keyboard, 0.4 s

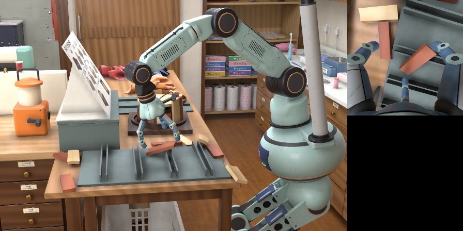R -42 560 1544, 30 94 18, -10 21 -97, 123, tips 0 -69 147, 59 34 147, -61 36 146. Base. Camera 633, 0 30 95, 100 0 0

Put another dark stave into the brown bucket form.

> d12 r14 s11 i16 q27 j5 x29 thumb 0 5 0 index -14 -7 0 middle 12 -8 0
